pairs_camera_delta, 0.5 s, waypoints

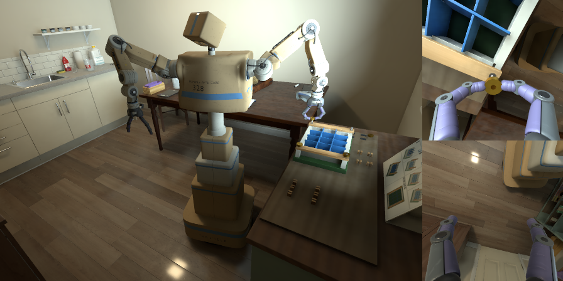R -408 -53 1286, 6 87 50, 96 9 -28, 126, tips 0 -74 146, 0 74 147. L 607 -124 1354, 6 87 50, -100 2 10, 21, tips 0 21 129, 0 -18 129. Base. Camera 713, -6 -87 -49

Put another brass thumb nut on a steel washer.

R: position x=+0 y=+0 z=+0 rotation rx=+0.0 ry=+0.0 rz=+0.0 | L: position x=+1 y=+4 z=+1 rotation rx=+0.0 ry=+0.1 rz=+0.0 grip=-15 thumb thumb_x=+0 thumb_y=-12 thumb_z=-6 index index_x=+0 index_y=+18 index_z=-9 | base forward=+0 left=+0 turn_left=+0.0
